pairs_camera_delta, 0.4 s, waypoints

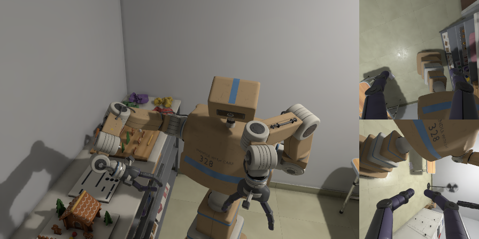R -89 256 1049, 81 45 37, 58 -59 -56, 20, tips 0 -18 146, 0 18 147. L 211 303 858, -3 86 52, -89 -26 38, 126, tips 0 75 146, 0 -74 147. Base. Camera 1094, 3 -86 -51

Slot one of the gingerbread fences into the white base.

R: position x=-66 y=+18 z=+32 rotation rx=-9.7 ry=+21.0 rz=-13.1 grip=+1 thumb thumb_x=+0 thumb_y=+0 thumb_z=+0 index index_x=+0 index_y=+0 index_z=+0 | L: position x=+0 y=+0 z=+0 | base forward=+0 left=+0 turn_left=+0.0
